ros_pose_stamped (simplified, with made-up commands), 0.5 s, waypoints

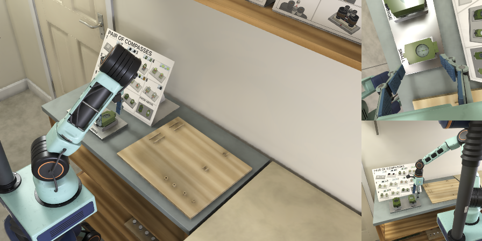R 399 240 83, 0 20 -98, 100 3 0, 91. Base. Camera -271 -859 1147, 53 54 -65, 72 -69 2
pose: {position: {x: 0.3988, y: 0.2404, z: 0.0834}, orientation: {x: -0.691, y: -0.716, z: -0.070, w: 0.069}}
gripper: {position: 0.0914}
base: {forward: 0.0000, left: 0.0000, turn_left: 0.000}

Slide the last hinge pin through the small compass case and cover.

pose: {position: {x: 0.3904, y: 0.2706, z: 0.1181}, orientation: {x: -0.783, y: -0.619, z: -0.054, w: 0.039}}
gripper: {position: 0.1380}
base: {forward: -0.0001, left: -0.0001, turn_left: 0.000}
